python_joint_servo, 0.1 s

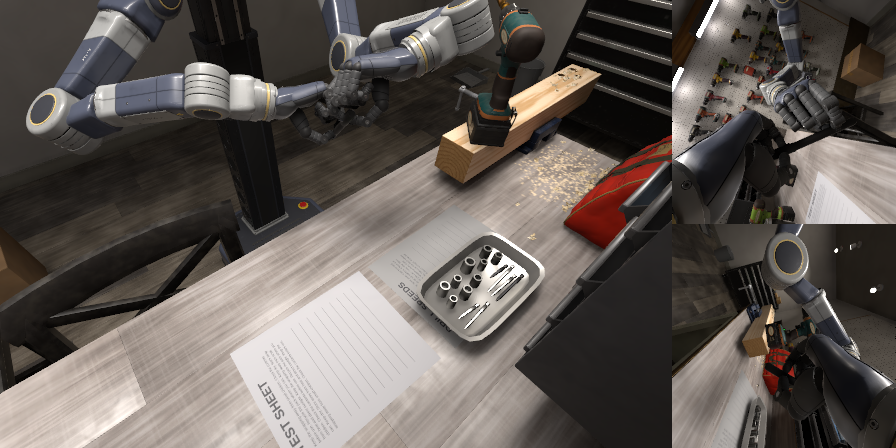R joints 62 60 -83 106 105 -44 -84, 490 -64 206, 59 42 -69, -20 90 38, 0, tips 17 36 106, 19 57 107, 6 45 63, -10 43 56, -22 42 51. L joints -21 66 20 51 54 -111 -104, 542 -97 265, 15 -61 -77, 65 65 -39, 0, tips 18 -35 105, 19 -55 107, 6 -44 67, -10 -40 60, -21 -40 54. Torso joints 599. Camera 917 -413 573, -52 42 -75, 62 78 0
right.servo_j([1.077, 1.045, -1.441, 1.845, 1.827, -0.770, -1.474])
right.gripper.move(0.000)
right.move_thumb(0.017, 0.036, 0.106)
right.move_index(0.019, 0.057, 0.107)
right.move_middle(0.006, 0.045, 0.063)
right.move_ring(-0.010, 0.043, 0.056)
right.move_little(-0.022, 0.042, 0.051)
left.servo_j([-0.359, 1.157, 0.343, 0.884, 0.940, -1.930, -1.819])
left.gripper.move(0.000)
left.move_thumb(0.018, -0.035, 0.105)
left.move_index(0.019, -0.055, 0.107)
left.move_middle(0.006, -0.044, 0.067)
left.move_ring(-0.010, -0.040, 0.060)
left.move_little(-0.021, -0.040, 0.054)
torso.move(0.599)

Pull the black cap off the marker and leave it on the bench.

right.servo_j([1.079, 1.043, -1.444, 1.847, 1.825, -0.770, -1.475])
right.move_thumb(0.021, 0.058, 0.092)
right.move_index(0.023, 0.038, 0.093)
right.move_middle(0.006, 0.045, 0.064)
right.move_little(-0.021, 0.042, 0.051)
left.servo_j([-0.357, 1.164, 0.340, 0.875, 0.939, -1.927, -1.821])
left.move_thumb(0.021, -0.055, 0.093)
left.move_index(0.024, -0.035, 0.093)
left.move_middle(0.006, -0.044, 0.065)
left.move_ring(-0.010, -0.040, 0.059)
left.move_little(-0.021, -0.040, 0.053)
